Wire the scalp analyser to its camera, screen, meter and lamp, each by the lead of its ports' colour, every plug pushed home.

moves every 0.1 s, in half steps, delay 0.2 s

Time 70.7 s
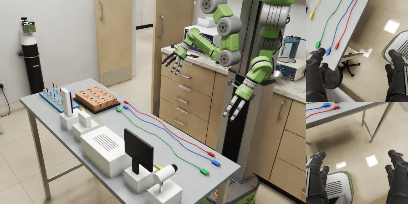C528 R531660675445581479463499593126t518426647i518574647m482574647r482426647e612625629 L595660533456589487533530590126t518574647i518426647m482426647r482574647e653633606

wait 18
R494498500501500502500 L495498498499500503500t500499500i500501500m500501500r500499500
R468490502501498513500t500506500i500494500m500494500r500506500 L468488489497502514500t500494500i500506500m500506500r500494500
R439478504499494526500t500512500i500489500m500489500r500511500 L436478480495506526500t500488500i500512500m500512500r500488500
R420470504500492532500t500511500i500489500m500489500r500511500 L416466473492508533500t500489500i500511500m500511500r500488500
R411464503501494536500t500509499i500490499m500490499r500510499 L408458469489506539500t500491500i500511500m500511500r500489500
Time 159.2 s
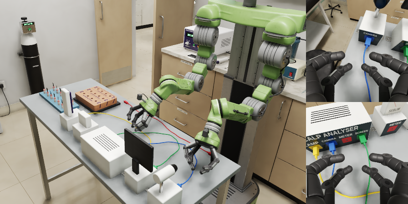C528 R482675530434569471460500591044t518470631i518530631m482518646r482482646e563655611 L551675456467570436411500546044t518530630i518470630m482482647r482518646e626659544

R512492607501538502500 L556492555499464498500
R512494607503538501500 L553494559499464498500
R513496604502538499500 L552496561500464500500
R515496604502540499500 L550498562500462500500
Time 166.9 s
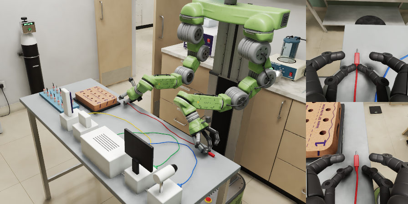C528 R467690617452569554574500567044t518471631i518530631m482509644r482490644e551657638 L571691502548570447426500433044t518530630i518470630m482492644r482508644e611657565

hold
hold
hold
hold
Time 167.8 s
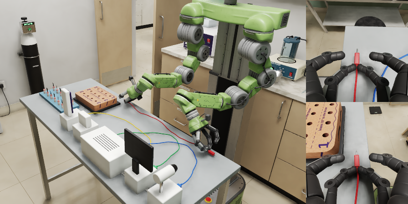C528 R467684616451569553574500567044t518470631i518530631m482508643r482491643e550655637 L569684503548570447426500433044t518530630i518470630m482492644r482508644e609653565

R470410478500462500500 L442408499500542500500
R458420476500456500500 L429418494500550500500
R447434474500454500500 L418434489498554501500
R442446471501454502500 L408448489498556501500
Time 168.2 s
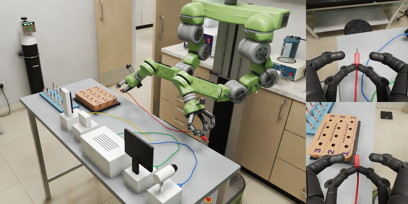C528 R461665610440570539555500584044t518470631i518530631m482508643r482491643e549651636 L557665502531570435410500457044t518530630i518470630m482492644r482508644e606647565

R448460465501456502500 L400464498500552500500
R455472457498458501500 L397474506501548502500
R463484454498460501500 L395486511499546503500
R465492454498462501500 L394496514499546503500
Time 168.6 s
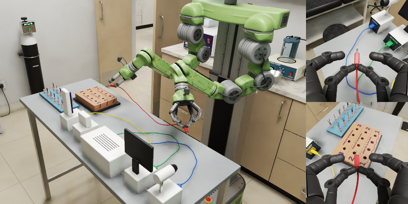C528 R447656601430570516522500598044t518470631i518530631m482508643r482491643e544650633 L532656501502570428400500498044t518530630i518470630m482492644r482508644e598647563

R470500450498462501500 L393506516501546502500
R471508449500462500500 L393514518501546502500
R478514449500462500500 L397522523499544503500
R482522449498462501500 L401530526499544503500
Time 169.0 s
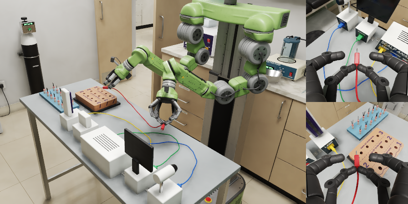C528 R441656591428570499498499600044t518470631i518530631m482508643r482491643e540650631 L511657504482570431404501526044t518530630i518470630m482492644r482508644e589648563

R490528448498462501500 L404538529501544502500
R497534449498462501500 L407546532501546502500
R503540452498462501500 L417554535501546502500
R508546456498464501500 L430562534501542502500
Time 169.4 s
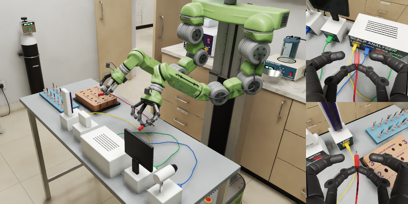C528 R438661579431569479470499595044t518470631i518530631m482508643r482491643e538652631 L488664511461570440417501555044t518530630i518470630m482492644r482508644e583650562

R509552468500476500500 L453568523501528502500
R504550483500488500500 L477566511501514504500
R502532493 L493544505
L503518501503502501500
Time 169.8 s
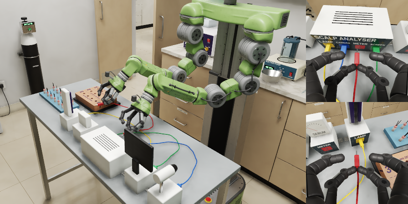C528 R439673572436569467453499588044t518470631i518530631m482508643r482491643e539656632 L476679516448569450430500572044t518530630i518470630m482492644r482508644e582653562

hold
hold
hold
L502500499
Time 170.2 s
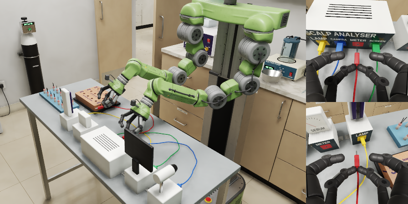C528 R439673572436569466453500588044t518470631i518530631m482508643r482491643e540656632 L477680516448569451431499572044t518530630i518470630m482492644r482508644e583654562

hold
R503498501 L504500499
L504500499
hold
hold
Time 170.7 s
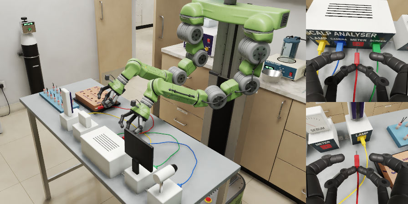C528 R439673572436569466453500588044t518470631i518530631m482508643r482491643e540656632 L477680516448570451431499572044t518530630i518470630m482492644r482508644e583654562

L491508495500502500500
L483516489
L484512487
L489504487
L491498488
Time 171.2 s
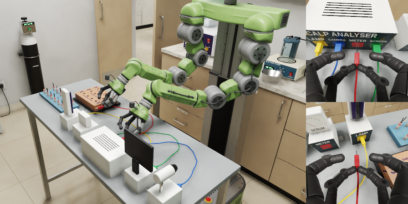C528 R439673572436569466453500588044t518470631i518530631m482508643r482491643e540656632 L474683514448570451431500573044t518530630i518470630m482492644r482508644e580654561

L492498490
L489498489
L487498488
L489498489
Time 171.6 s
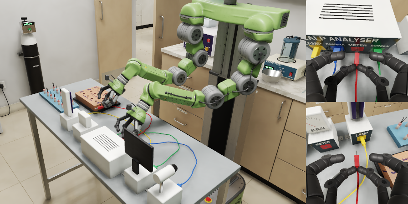C528 R439673572436569466453500588044t518470631i518530631m482508643r482491643e540656632 L471683512448570451431500573044t518530630i518470630m482492644r482508644e578653560

hold
hold
L494500490
L490502487
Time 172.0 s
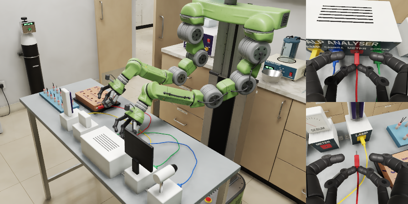C528 R439673572436569466453500588044t518470631i518530631m482508643r482491643e540656632 L470683511448570451431500573044t518530630i518470630m482492644r482508644e577652559

L487500484
L487502484
L485502482
L481502479
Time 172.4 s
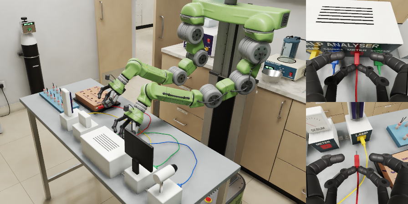C528 R439673572436569466453500588044t518470631i518530631m482508643r482491643e539656632 L469683510448571452431499573044t518530630i518470630m482491644r482508643e575651558

L480502478
L484502481
L493500488
L500498496
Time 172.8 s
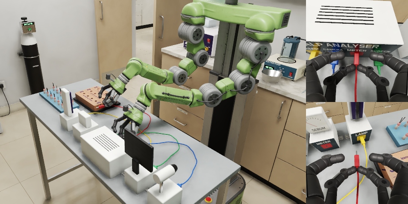C528 R440672573436569466453500588044t518470631i518530631m482508643r482491643e540656632 L469683510449571452431499573044t518530630i518470630m482490643r482508643e574650558

L501498497
hold
hold
Lm500503497r500500499
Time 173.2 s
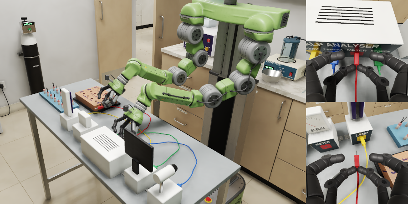C528 R438673572436569466453500588044t518470631i518530631m482508643r482491643e539656632 L469683510448570452431499573044t518530630i518470630m482491643r482508643e576651558

Lm500490498r500513500
Lr500511499
Lm500489498r500512499
Lm500493503r500507502
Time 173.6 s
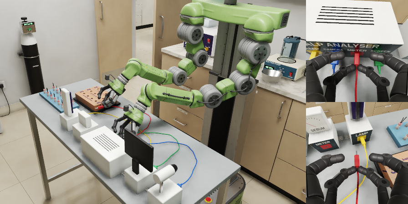C528 R439673572436569466453500588044t518470631i518530631m482508643r482491643e539656632 L469683510448570451431499573044t518530630i518470630m482488641r482513643e576651558

L505498502m500499504r500501503
Lm500503504r500498504
Lm500503503
hold
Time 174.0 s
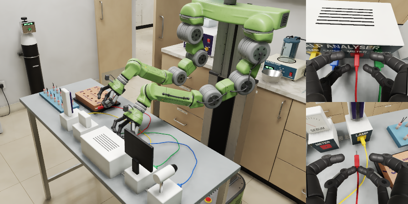C528 R439673572436569466453500588044t518470631i518530631m482508643r482491643e540656632 L469683510448570451431500573044t518530630i518470630m482479644r482521645e576652559

hold
R506498493500496500500 L521480509r500499500
R511498485500492500500 L543460517
R515498473500490500500 L567452512
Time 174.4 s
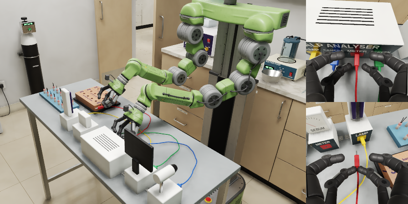C528 R439673572436569466453500588044t518470631i518530631m482508643r482491643e540656632 L469683510448570451431500573044t518530630i518470630m482482647r482519646e577652559

R519500460500488500500 L583458498
R519502450500486500500 L590470478
R517506446500486500500 L591482464
R517510444500486500500 L586492456
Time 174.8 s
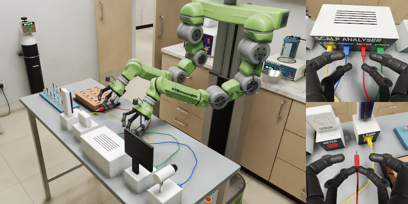C528 R441674565440570461446500584044t518470631i518530631m482508643r482491643e539656630 L484674511447569451432499573044t518530630i518470630m482482647r482518646e589655561

R517514446498486501500 L577498455
R519522454498486501500 L561500459
R517528466500488500500 L546502469
R510520481 L526502483497500499500
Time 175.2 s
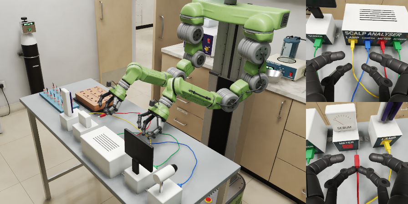C528 R445677553444569455437500578044t518470631i518530631m482508643r482491643e537657627 L501673502447570451432499573044t518530630i518470630m482482647r482518646e601658560

hold
R503498501498498501500
hold
R501498502
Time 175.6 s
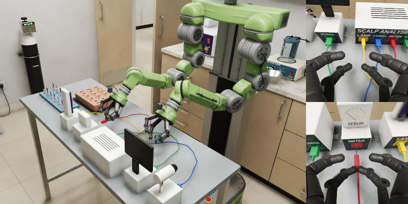C528 R446680549446570453434500575044t518470631i518530631m482508643r482491643e537657627 L505673499447569451432500573044t518530630i518470630m482482647r482518646e603658560

hold
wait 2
L501498502
hold
hold
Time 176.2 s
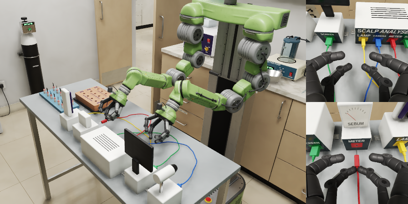C528 R446680549446569452434500575044t518470631i518530631m482508643r482491643e537657627 L505673499447569451432500573044t518530630i518470630m482482647r482518646e603658560

L503498501
hold
R497504497
R485512489
R481514484
R484508487
R489502489
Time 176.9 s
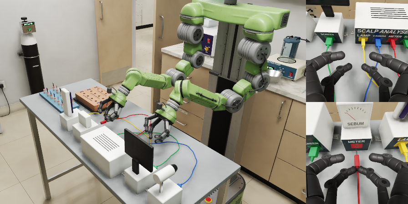C528 R444682547446569452434500575044t518470631i518530631m482508643r482491643e535657625 L505673499447569451432500573044t518530630i518470630m482482647r482518646e603658560

R490496491
R489498489
R487500488
R489500489
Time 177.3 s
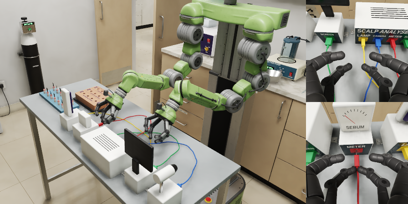C528 R441683544446569452434500575044t518470631i518530631m482508643r482491643e532657623 L505673499447569451432500573044t518530630i518470630m482482647r482518646e603658560

hold
R496498495
hold
hold
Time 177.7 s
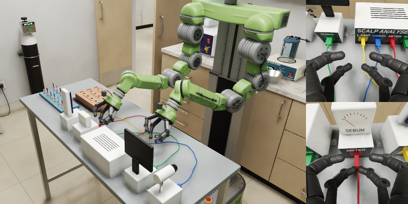C528 R440683544446570453434500575044t518470631i518530631m482509643r482491643e531656622 L505673499447569451432500573044t518530630i518470630m482482647r482518646e602658560

R493500492
R489500489
R486500486
R487502488
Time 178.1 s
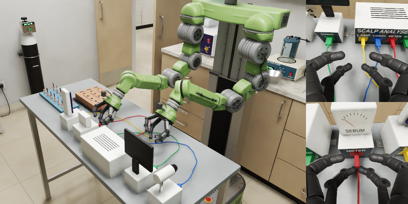C528 R439683543446570453434500575044t518470631i518530631m482509643r482491643e530656621 L505673499447569451432500573044t518530630i518470630m482482647r482518646e602658560

R483500485
R480502482
R480502482
R483500483
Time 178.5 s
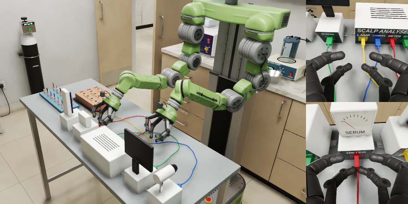C528 R439683542447571453434500575044t518470631i518530631m482509642r482491642e529655620 L506673500447569451432500573044t518530630i518470630m482482647r482518646e602658560

R490500491
R498498501
R500498500
hold
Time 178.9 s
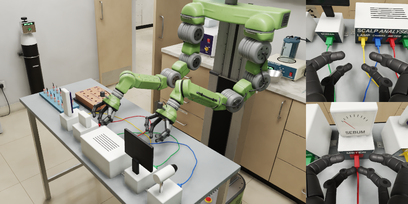C528 R439683542447570453434500575044t518470631i518530631m482509642r482491642e529656621 L505673499447569451432500573044t518530630i518470630m482482647r482518646e602658560

R499498498
hold
Rm500499499r500501498
Rm500513500r500490498
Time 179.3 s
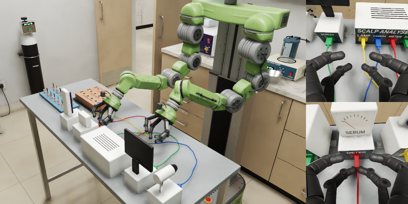C528 R439683543446570453434500575044t518470631i518530631m482509642r482491642e530656621 L505673499447569451432500573044t518530630i518470630m482482647r482518646e602658560

Rm500511498
Rm500512499r500489498
Rm500506503r500494503
Rm500500504r500500504
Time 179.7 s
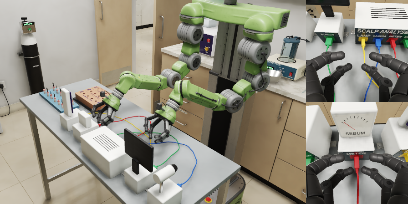C528 R438683542446569452434500575044t518470631i518530631m482519641r482482640e530656621 L505673499447569451432500573044t518530630i518470630m482482647r482518646e603658560

Rm500497504r500504504
Rm500497503r500503504
Rm500498502
hold
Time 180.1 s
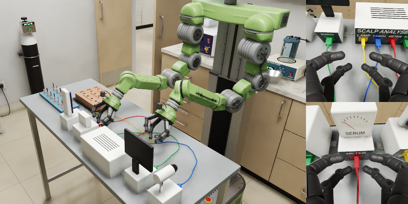C528 R438683542446569452434500575044t518470631i518530631m482519646r482482645e530656621 L505673499447569451432500573044t518530630i518470630m482482647r482518646e603658560

hold
R517480515t500495507i500512513m500523497r500476497 L516480513t500505509i500490515m500474500r500526500
R533460530t500482515i500516516m500529500r500470500e525492520 L530464527t500518516i500483516m500470500r500530500e509500505
R547446544i500515512m500525500e517494515 L540454536i500485512e525490514
R554442550t500489507 L541454538
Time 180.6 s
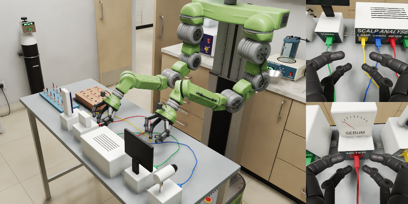C528 R441679545446569452434500575062t518463639i518541642m482535646r482465646e533656623 L508670501447569451432500573062t518537640i518460643m482464648r482536647e604658562

R559442552m500505500 L540460536
R560444554 L537466535
R559446556 L536470531
R561450558 L533474530
